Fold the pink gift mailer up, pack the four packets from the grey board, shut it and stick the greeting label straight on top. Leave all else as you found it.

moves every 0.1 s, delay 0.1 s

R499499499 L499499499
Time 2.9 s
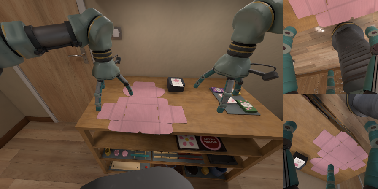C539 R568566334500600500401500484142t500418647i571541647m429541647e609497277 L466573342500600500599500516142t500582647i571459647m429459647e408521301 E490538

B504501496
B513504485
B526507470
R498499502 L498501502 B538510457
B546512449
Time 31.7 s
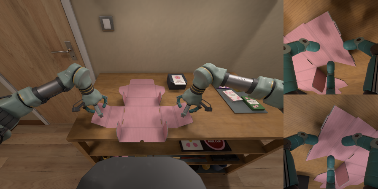C543 R555621349485599500401485500051t500464635i528516633m472516633e615558301 L441621349515599500401515500050t500536635i528484632m472484633e382573300 E499542

R494495499500500507500t500509499 L506495499499500494500t500491499
R507508499500500500500 L494508499499500500500t500494500
R514516499500500497500t500502502 L487516499500500503500t500497501
R516519499500499497500t500499502e503502497 L484519499t500500502
R517519499t500498502e504503496 L483520499t500501502
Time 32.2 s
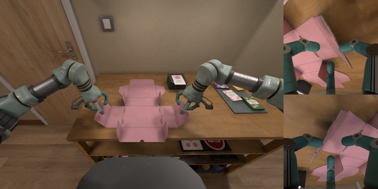C543 R553618350478597501403478500045t500474632i528516633m472516633e616559300 L442618349522597500403522500044t500527632i528484632m472484633e381574299 E499542

R518513499t500498502e505503495 L482514499t500501501
R520502499500500500500 L480503499t500500501
R518487499t500499500 L483486499500500501500t500501500
R510472498500500499500t500498499 L491471498500500502500t500502499
R496461493500500497500t500498498 L510463498500500504500t500503498
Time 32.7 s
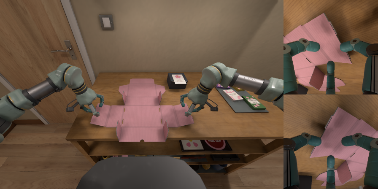C543 R560620349479598500402479500047t500470634i528516633m472516633e619558296 L435620349521598500402521500046t500529634i528484632m472484633e378574295 E499542

R482454486500500495500 L532462498500500506500
R470460475500500494500t500499499 L552468499500500507500
R460474462500500494500 L566477499500500508500
R454489452500500494500 L573485499500500508500
R450498446500500494500 L576489499500500509500
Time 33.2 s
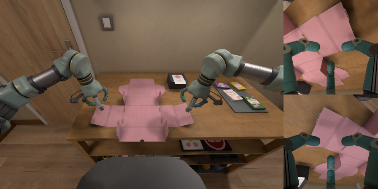C543 R554606343485599500401485500048t500468633i528516633m472516633e617550298 L447608349514599500401514500048t500532632i528484632m472484633e386565305 E499542

R449502445500500495500 L576492499500500508500
R448505447500500495500 L576496499500500508500
R450510453 L573506498500500506500
R455515463499500498500 L569520498500500505500
R466515475 L559530498
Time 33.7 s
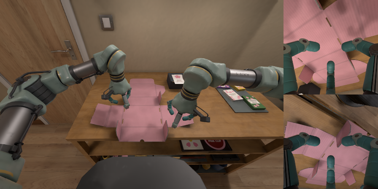C543 R534607323493600501400493500048t500468633i528516633m472516633e607549307 L476606349502600499400502500048t500532632i528484632m472484633e413561320 E499542

R480510487 L547534499
R491504494 L532528499
L517517499
hold
hold
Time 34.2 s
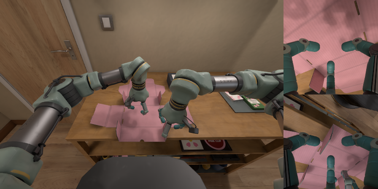C543 R526611317493600500400493500048t500468633i528516633m472516633e599553312 L494617349500600499400500500048t500532632i528484632m472484633e430567323 E499542

L499499499
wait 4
R499499499
hold
hold
R500510499t500508500i493496500m507496500 L499511499t500503505i507496510m492496510
R500521499t500501500i498499499m502499499 L499522499t500513513i514492514m486492514
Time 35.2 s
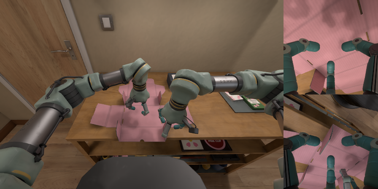C543 R526611317493600500400493500048t500468633i528516633m472516633e599553312 L495617349500600499400500500048t500532632i528484633m472484633e430568323 E499542

R500529499t500504498i493496497m507496497 L499531499t500521513i521488512m479488512
R500529500t500503500i496497500m504497500 L499531499t500527509i523487506m477487506
R500520499t500506500i497498501m503498501 L500527499t500524503i518490501m482489501
R499511499i498498502m502498502 L500522499
Rt500499500i499500500m501500500 L500514499
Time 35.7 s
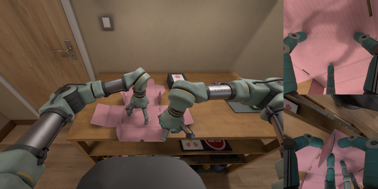C543 R526621317493600499400493500033t500476632i521512632m479512632e600559312 L495629349500600499400500500112t500563647i556468647m444468647e430575322 E499542

R499500499t500503498i493496496m507496496 Li502499500m496497500
Rt500502500i499499500m501499500 L499510499i502499501m495497500
Rt500503499i496498498m504498498 Lt500501500m495496500
Rt500501501i499500502m501500502 Lt500501500i503498501m494496500
Rt500503501i497499501m503499501 Lt500501500m493495500
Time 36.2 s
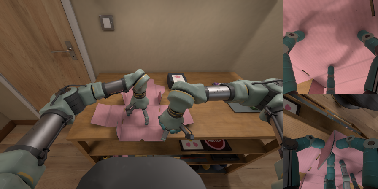C543 R526622318493600500400493500025t500478631i517510631m483510631e600560313 L495629350501600500400501500115t500568646i557467646m445468646e430576323 E499542

Rt500503501 Lm493495500
Rt500504501i497498501m503498501 Li504497500
Rt500504500i496497500m504497500
Rt500504500i496497500m504497500
Rt500504500i496497500m504497500 Li505496500
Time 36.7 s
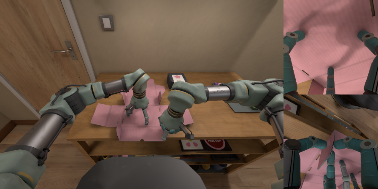C543 R526622318493600500400493500016t500483633i513508633m487508633e600560313 L495629350501600500400501500120t500568646i557467647m439465647e430576323 E499542

Rt500504500i496498500m504498500 Lm498498500
Rt500504500i496498500m504498500 Lt500502501m499499500
Rt500504500i495498500m505498500 L499510498
Rt500499500i496497500m504497500 Li505496499m499499500
Rt500499500i495497500m500500499 Lt500499500i502498499m500499500
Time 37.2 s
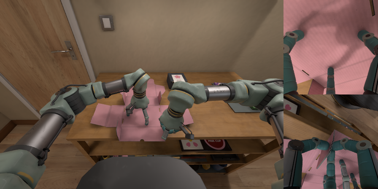C543 R526622318493600500400493500004t500488633i508505633m492505633e600560313 L495629350501600500400501500122t500568647i559466647m439465647e430576323 E499542

Rt500504497i496497496m504497496 Lt500493500i492504501m508504501
Rt500510494i490494491m510494491 Lt500487501i483510502m517509502
Rt500514491i486491485m515491487 Lt500482501i478513502m522512502
Rm515491487 Lt500485501i480511502m519511502
Lt500491501i486508502m513507502
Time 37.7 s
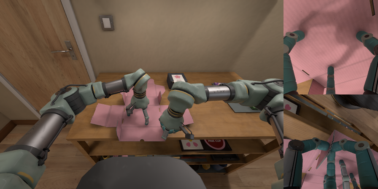C543 R526622318493600500400493500001t500489632i505504632m494505632e600560313 L495629350501600500400501500110t500563647i555468647m445468647e430576323 E499542

Lt500499501i494503501m506503501
Lt500502500i498501500m502501500
Lt500503500i501499500m500499500
Lt500505500i502498500m498498500
Li503498500m497498500
R500495504 Lt500506499i504497500m496497500
R500489513 Lt500507499
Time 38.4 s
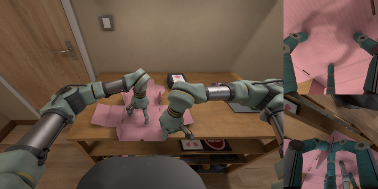C543 R526622318493600500400493500001t500490632i505505632m494505632e600560313 L495629350501600500400501500103t500559647i552470647m448470647e430576323 E499542

R500485522 Li505497500
R500484529 Lm495498500
R500487533 Lm495498500
R500491536
R499496537
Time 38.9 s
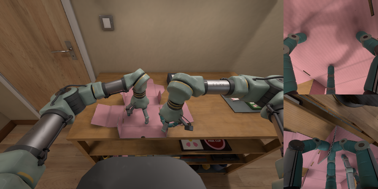C543 R526618325493600499400493500000t500489632i506504632m495504632e599557313 L495629350501600500400501500110t500565646i552467646m444469647e430576323 E499542

R499502537 Lt500502500
R499509536
R499514534
R500516527t500506496i492495494m507495494
R500513517t500500501i500499500m501500500
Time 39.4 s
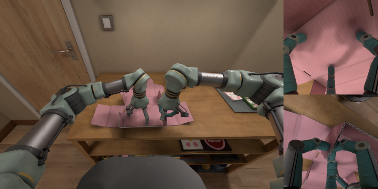C543 R526617338493600500400493500000t500490632i506505632m495505632e596556315 L495629350501600500400501500111t500565646i552467646m444469647e430576323 E499542

Rt500498500i501500500m499500500
Rt500496501i503501500m498501500
Rt500496500i503502499m497502499
Rt500492501i508504500m492504500
Rt500494500m491504500
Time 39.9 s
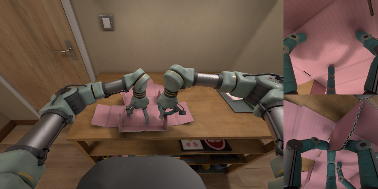C543 R526621342493600500400493500006t500486632i508506632m493506632e595558316 L495629350501600500400501500111t500565646i552467646m444469647e430576323 E499542

Rt500496500m493503501
Ri503501500
hold
R499494498t500499500i502501500m498501500
R499485496
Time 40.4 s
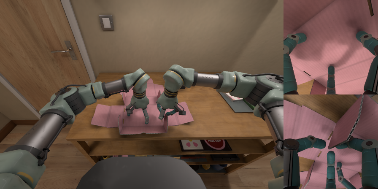C543 R526621342493600500400493500022t500481632i516509632m485510632e595558316 L495629350501600500400501500111t500565646i552467646m444469647e430576322 E499542

R499475493m498500500
R499467491
R499464490
R499464490
R499472492
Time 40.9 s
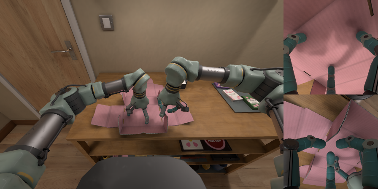C543 R526611340493600500400493500024t500480632i517510633m483510632e595552315 L495629350501600500400501500111t500565646i552467646m444469647e430576322 E499542

R500483495
R500492498
hold
hold
hold
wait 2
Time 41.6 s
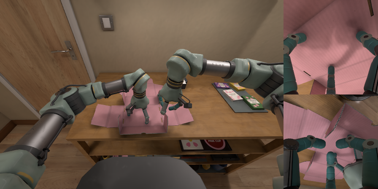C543 R526605338493600500400493500024t500480632i517510633m483510632e596548314 L495629350501600500400501500111t500565646i552467646m444469647e430576322 E499542

hold
R498500500
hold
hold
R499499500
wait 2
Rt500498503i502501503m498501503
Rt500485511i513508511m487508511
Rt500463517i533519517m467519517
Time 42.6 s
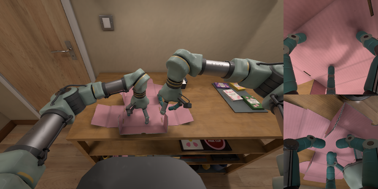C543 R526605338493600500400493500027t500479634i518511634m482510634e596548315 L495629350501600500400501500111t500565646i552467646m444469647e430576322 E499542

Rt500452512i547527511m454527512
Rt500455504i542524503m458524504
Rt500470497
Rt500485497
hold
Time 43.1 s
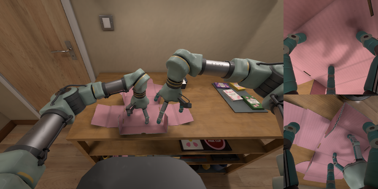C543 R526605338493600500400493500142t500421647i569540647m431540648e596548315 L495629350501600500400501500111t500565646i552467646m444469647e430576322 E499542

Rt500499500
R502499501t500513500i493496500m507496499
R507499503500500501500t500515500i490494500m510494499
R513498505500500502500t500512500i490494500
R516498506500499504500t500507499i491495499m509495499
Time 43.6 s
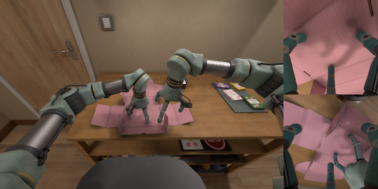C543 R527605339493600500400493500127t500431647i563536647m437536647e596548314 L495629350501600500400501500111t500565646i552467646m444469647e430576322 E499542

R517498507500499504500t500504500i491494500m510494500
R517498507500499504500t500505500i490494500m511494500
R517498507500500503500t500505500i490494500m511494500
R516498507500500503500t500507500i490494500m511494500
R516498507500500504500t500507500i490494500m511494500
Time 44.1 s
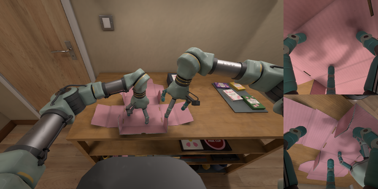C543 R534604342487599500401487499100t500438647i549528647m451528646e603549310 L495629350501600500400501500111t500565646i552467646m444469647e430576322 E499542

R516498507500499504500t500508500i490494500m511494500
R517498507500499504500t500508500i490494500m511494500
R517498507500499503500t500508500i490494500m510494500
R516498507500500503500t500508500i489494500m510494500
R516498507500500503500t500511500i489494500m510494500
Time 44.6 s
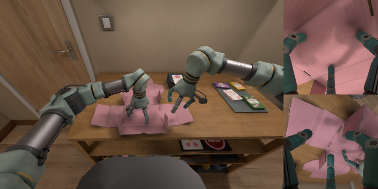C543 R540604345482598499402482498070t500450647i535520647m467519647e608551306 L495629350501600500400501500111t500565646i552467646m444469647e430576323 E499542

R516498507500500504500t500512500i494497500m504498500
R516498508500500504500t500512500i495497500m504498500
R517498507500499504500t500512500i497498500m503498500
R516498507500499503500t500502499i496498499m504498499
R516498507500499503500t500507498i487493496m513493496
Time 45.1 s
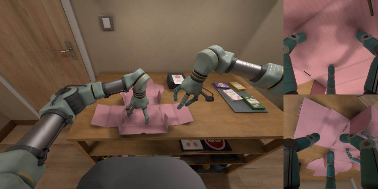C543 R547603348477597499403477498045t500467647i525515647m475515646e613552303 L495629350501600500400501500111t500565646i553467646m444469647e430576323 E499542

R516498507500500503500t500502500i499499500m501500500
R515499507500500503500t500509498i492495497m507496497
R515500506500500503500t500500501i506503502m494503502
R513501505500500503500t500501501e505500495
R512502504
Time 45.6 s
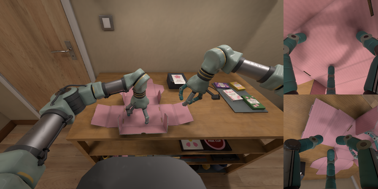C543 R553603350473596499404473497033t500473646i520511645m480512645e616553300 L495629350501600500400501500111t500565646i553467646m444469647e430576323 E499542

R512504504500500502500
R512505504
R511508503500500502500
R509509503
R508511502
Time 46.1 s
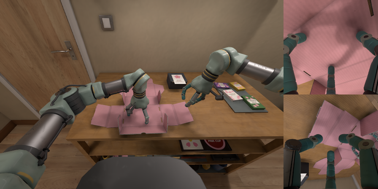C543 R558606352470595499405470497040t500472647i524514647m476514646e618553297 L495629350501600500400501500111t500565646i553467646m444469647e430576322 E499542

R507512501
R506514500
R506514500
R506515500
R506515500
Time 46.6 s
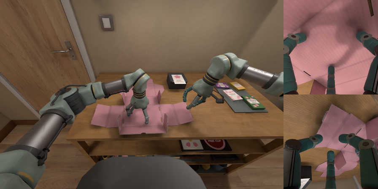C543 R561611353470595499405470497040t500472647i524514647m476514646e619556296 L495629350501600500400501500111t500565646i553467646m444469647e430576322 E499542

R504512500
R502507500
R500503499
hold
hold
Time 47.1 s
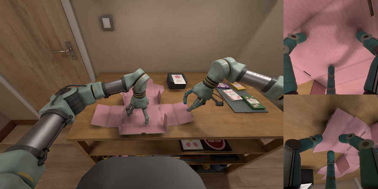C543 R563615353470595499405470497040t500472647i524514647m476514646e620558295 L495629350501600500400501500111t500565646i553467646m444469647e430576322 E499542

hold
R500509501500499502500
R500520501500499504500
R498528501500499507500
R494527500500500510500
R488516500500500512500
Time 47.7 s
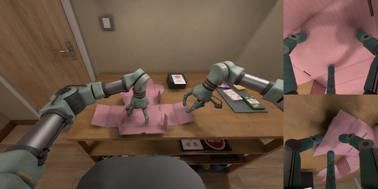C543 R563620353466594498406466496040t500472647i524514647m476514646e620561295 L495629350501600500400501500111t500565646i553467646m444469647e430576323 E499542

R482503499500500513500
R480490499500500511500
R480482499
R480476499500500502500
R479472498500500497500
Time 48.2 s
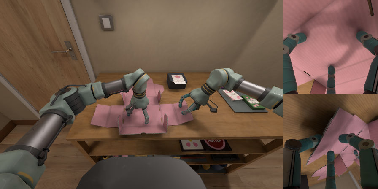C543 R556622353453588498412453496040t500472647i524514647m476514646e620566294 L495629350501600500400501500111t500565646i553467646m444469647e430576322 E499542

R475468498500500490500
R470465498501500484500
R464465498501500478500
R459467498501500476500
R456471498501500476500t500502499
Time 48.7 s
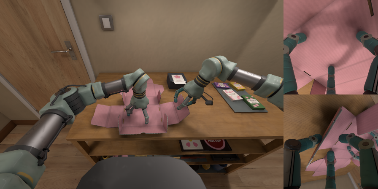C543 R547610352465593499407464496041t500471647i524514647m476514646e614558301 L495629350501600500400501500111t500565646i553467646m444469647e429576322 E499542

R453475498501500479500
R452479498501500483500t500503499
R452483498500500487500
R455487498500500492500
R459491498
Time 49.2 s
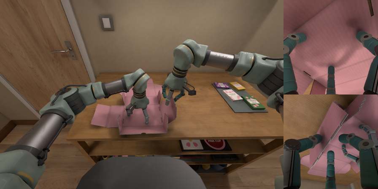C543 R530601352491600500400491496041t500471647i524514647m476514646e595545315 L495629350501600500400501500111t500565646i553467646m444469647e430576322 E499542

R471495498t500502499
R484496499t500497499i504502500m496502500
R497488500t500487500i511507500m489506500
R504477500t500476500i518511500m482510500
R507468500t500467498i522513500m478513500
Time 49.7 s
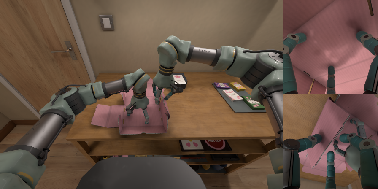C543 R520598351495600500400495496048t500468646i528516647m472516647e585542319 L495629350501600500400501500111t500565646i553467646m444469647e430576322 E499542

R507466500t500461496i524514500m476514500 L498508497t500502500i505500500
R505474499t500466494i519511499m481511499 L498500498500499501500t500503500i506499500m497497500
Rt500485498i512507499m488507499 L499489499500498501500t500505500i508498500m496496500
R501494499t500504502 L499475500500497501500t500505500i508498500m495496500
Rt500512505 L499460502
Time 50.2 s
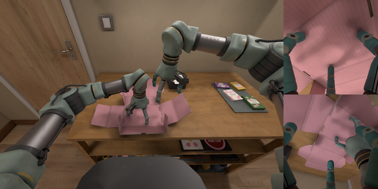C543 R522588351495600500400495496125t500419642i557533647m443533646e586535317 L495629349501600500400501499117t500567647i557466647m443467647e430576322 E499542

Rm499501500 L493449504501502497500
L484446507502506494500
Rt500502500 L473454513503511489500
L464465518504514486500
L459476521504517483500
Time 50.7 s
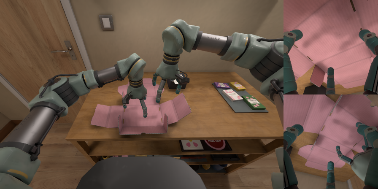C543 R523587351495600500400495496120t500431647i558534646m441534646e586535316 L491611352505600502400505502125t500571647i561465646m439465647e425565323 E499542

L457480523504518482500
L457482523504518482500
L458482522505517483500
L460483521505516484500
L465485519504515485500
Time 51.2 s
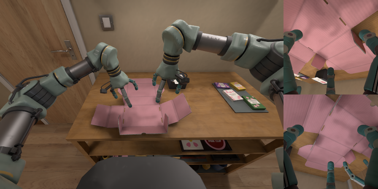C543 R523587351495600500400495496120t500432646i558534646m441534646e587535316 L476603361529596503407528526125t500571647i561465646m439465647e406566317 E499542

L475489513503510489500
L487494507502506494500
hold
hold
hold
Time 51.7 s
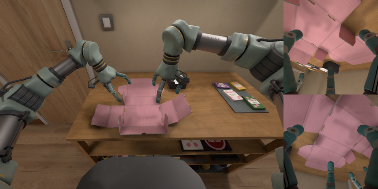C543 R523587351495600500400495496120t500432646i558534646m441534646e587535316 L467599366543590501417539540125t500571647i561465646m439465647e399566313 E499542

hold
hold
hold
R501498498 L501499498
hold
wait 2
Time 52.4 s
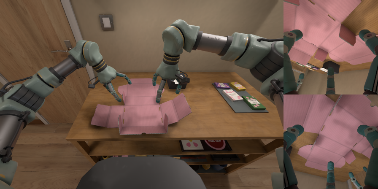C543 R523587351495600500400495496120t500432646i558534646m441534646e587535316 L467599366542591502417538540125t500571647i561465646m439465647e399566313 E499542

hold
Lt500501500i501499500m499499500
Lt500504500i504498500m497498500
Lt500507500i507496500m493496500
Lt500508500i508495500m492495500
Lt500507500i506496500m493496500
hold
Lt500502500
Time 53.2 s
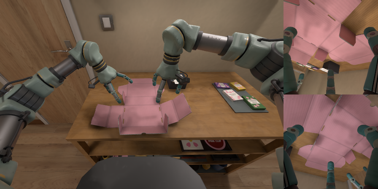C543 R523587351495600500400495496120t500432646i558534646m441534646e587535316 L467599366542591502417538540142t500581646i571459646m429459646e399566313 E499542

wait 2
R495503498500500499500 L501498502499498496500t500490500i492505500m507504500
R489508497 L501498506498496492500t500487500i489507500m511506500
R483512497 L501498510497494489500t500488500i490506500m510506500
R481513497500500498500 L500499511497493488500t500492500i491506500m509505500
R481512496 L501499512497493488500t500494500i490506500m509506500
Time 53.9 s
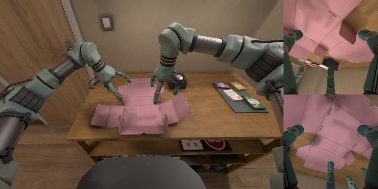C543 R520590350496600499400496496120t500432646i558534646m441534646e585536317 L468599368549587501418546535122t500569647i560465647m440465647e399568313 E499542

R482512496 L501498511497493487500t500495500i490506500m510506500
R482512496500500499500 L501498511497493487500t500495500i490506500m509506500
R483513496500500499500 L502498511497493487500t500494500i490506500m510505500
R483514497 L501499511497493487500t500493500i490506500m510506500
R484515497501500499500 L502498511497493487500t500492500i490506500m510505500
